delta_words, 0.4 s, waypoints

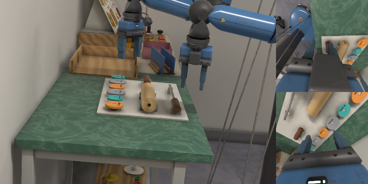R -5 316 1627, 1 100 0, -64 0 -77, 74. L 198 340 1353, 2 99 11, -98 -1 22, 46. Base. Camera 476, 2 27 96, 100 -9 0

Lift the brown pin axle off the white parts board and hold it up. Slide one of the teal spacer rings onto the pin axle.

R left 19 down 29 away 90 cw 24 L left 35 down 36 away 104 tipaway 2 ccw 12 B500500500
